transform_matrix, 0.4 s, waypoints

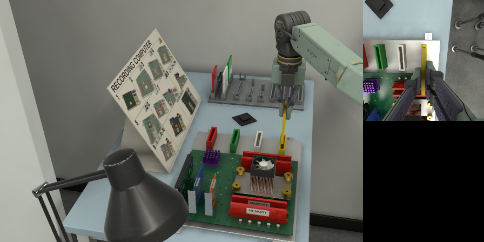R 538 71 146, 0 0 -100, -100 0 0, 6. Base. Camera 512 1165 809, 24 -81 -54, -97 -25 -5
matrix: 0.003 -1.000 0.003 0.538 -1.000 -0.003 -0.004 0.071 0.004 -0.003 -1.000 0.146; gripper: 0.006
base: 0.000 0.000 0.000

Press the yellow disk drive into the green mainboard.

matrix: 0.004 -1.000 -0.003 0.538 -1.000 -0.004 0.002 0.071 -0.002 0.003 -1.000 0.139; gripper: 0.000
